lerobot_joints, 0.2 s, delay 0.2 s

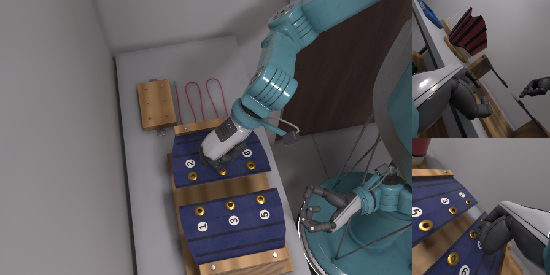R joints 51 17 -52 104 19 -91 47, 525 -56 907, -1 0 -100, 99 14 -1, 0, tips 21 45 80, 17 48 125, 6 44 75. L joints -12 3 -43 86 57 55 32, 373 37 822, 83 -54 10, -54 -84 0, 15, tips 18 -26 107, 17 -68 107, 6 -43 75. Torso joints 303. Base. Camera 636 326 1674, -11 -51 -85, -97 25 -3
{"right_j1.pos": 51.3, "right_j2.pos": 16.8, "right_j3.pos": -51.8, "right_j4.pos": 104.1, "right_j5.pos": 19.3, "right_j6.pos": -91.3, "right_j7.pos": 47.1, "right_grip.pos": 0, "right_thumb_x.pos": 20.8, "right_thumb_y.pos": 44.6, "right_thumb_z.pos": 80.2, "right_index_x.pos": 17.5, "right_index_y.pos": 48.4, "right_index_z.pos": 124.6, "right_middle_x.pos": 5.7, "right_middle_y.pos": 43.9, "right_middle_z.pos": 74.7, "left_j1.pos": -12.1, "left_j2.pos": 3.5, "left_j3.pos": -43.2, "left_j4.pos": 86.1, "left_j5.pos": 57.2, "left_j6.pos": 55.4, "left_j7.pos": 32.3, "left_grip.pos": 15, "left_thumb_x.pos": 17.5, "left_thumb_y.pos": -25.9, "left_thumb_z.pos": 106.5, "left_index_x.pos": 17.3, "left_index_y.pos": -67.8, "left_index_z.pos": 107.4, "left_middle_x.pos": 6.2, "left_middle_y.pos": -43.5, "left_middle_z.pos": 74.6, "t1.pos": 302.9, "forward.pos": 0.0, "left.pos": 0.0, "turn_left.pos": 0.0}

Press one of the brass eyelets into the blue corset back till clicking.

{"right_j1.pos": 49.3, "right_j2.pos": 17.0, "right_j3.pos": -52.7, "right_j4.pos": 102.3, "right_j5.pos": 17.5, "right_j6.pos": -87.8, "right_j7.pos": 47.2, "right_grip.pos": 0, "right_thumb_x.pos": 21.4, "right_thumb_y.pos": 44.4, "right_thumb_z.pos": 80.8, "right_index_x.pos": 17.7, "right_index_y.pos": 47.6, "right_index_z.pos": 124.4, "right_middle_x.pos": 5.8, "right_middle_y.pos": 43.7, "right_middle_z.pos": 75.1, "left_j1.pos": -12.0, "left_j2.pos": 3.5, "left_j3.pos": -43.1, "left_j4.pos": 86.0, "left_j5.pos": 57.3, "left_j6.pos": 55.3, "left_j7.pos": 32.3, "left_grip.pos": 15, "left_thumb_x.pos": 17.6, "left_thumb_y.pos": -26.0, "left_thumb_z.pos": 106.5, "left_index_x.pos": 17.1, "left_index_y.pos": -67.5, "left_index_z.pos": 107.0, "left_middle_x.pos": 6.2, "left_middle_y.pos": -43.5, "left_middle_z.pos": 74.7, "t1.pos": 302.8, "forward.pos": 0.0, "left.pos": 0.0, "turn_left.pos": 0.0}
